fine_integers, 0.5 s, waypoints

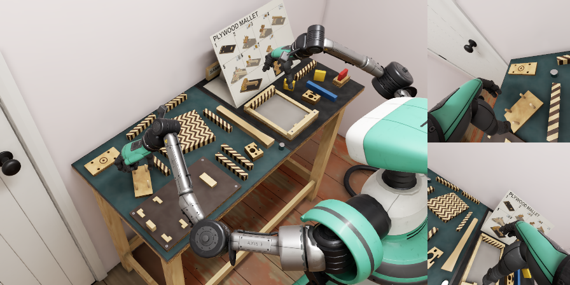R 588 -104 256, 0 0 -100, 100 0 0, 96, tips 15 -12 123, 21 106 124, 4 106 125, -13 107 122, -28 104 102. L 661 418 110, 1 3 -100, -60 -80 -3, 63, tips 15 -7 125, 24 -86 126, 7 -86 126, -10 -41 66, -22 -39 59. Base. Camera -109 709 1116, 52 -41 -75, -62 -79 0
58837,-10381,25646,-22212,-22211,9,9600,1492,-1201,12307,2112,10563,12425,394,10631,12533,-1256,10666,12163,-2816,10434,10224,66066,41754,11005,-29489,9891,62,6343,1491,-748,12461,2414,-8584,12558,663,-8598,12553,-996,-4062,6635,-2157,-3858,5921,0,0,0

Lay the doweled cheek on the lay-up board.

58849,-10396,25617,-22216,-22209,4,9600,1492,-1200,12307,2113,10562,12425,393,10631,12533,-1256,10666,12164,-2816,10434,10224,65370,41732,8428,-30206,7485,92,6364,1497,-736,12461,2410,-8606,12557,659,-8620,12556,-1002,-4067,6652,-2135,-3859,5922,0,0,0
